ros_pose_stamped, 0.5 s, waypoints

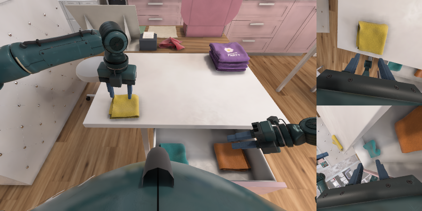R 334 -269 831, 15 78 -61, -23 -57 -78, 37. L 476 138 930, 3 11 -99, -1 -99 -11, 54. Base. Head 0 49. Camera 107 0 1289, 66 0 -75, 0 -100 0
right_pose: {position: {x: 0.3336, y: -0.2691, z: 0.8309}, orientation: {x: -0.887, y: 0.140, z: -0.016, w: 0.440}}
right_gripper: {position: 0.0374}
left_pose: {position: {x: 0.4758, y: 0.1377, z: 0.9300}, orientation: {x: -0.998, y: 0.007, z: -0.012, w: 0.057}}
left_gripper: {position: 0.0537}
base: {forward: 0.0000, left: 0.0000, turn_left: 0.000}
head: {pan: -0.002, tilt: 0.852}

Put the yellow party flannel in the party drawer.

right_pose: {position: {x: 0.3215, y: -0.3223, z: 0.8520}, orientation: {x: -0.838, y: 0.250, z: -0.028, w: 0.484}}
left_pose: {position: {x: 0.4942, y: 0.1195, z: 0.9072}, orientation: {x: -0.997, y: -0.015, z: -0.005, w: 0.072}}
base: {forward: -0.0001, left: 0.0000, turn_left: 0.000}
